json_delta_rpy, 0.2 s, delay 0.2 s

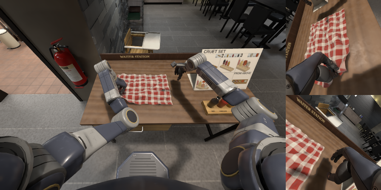R 653 -254 923, 0 0 -100, 100 0 0, 40, tips 15 19 124, 24 74 125, 7 74 125, -10 40 66, -22 39 59. L 540 165 863, -16 29 -94, -46 82 33, 0, tips 15 -37 125, 26 -50 126, 7 -51 125, -10 -43 56, -22 -41 51. Base. Head 0 54. Camera 107 -1 1451, 58 0 -81, 0 -100 0

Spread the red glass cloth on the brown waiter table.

{"right": {"grip": 0.43}, "left": {"position": {"x": 2.1, "y": -3.2, "z": -8.4}, "rotation": {"roll": -0.6, "pitch": -0.6, "yaw": 0.0}}}
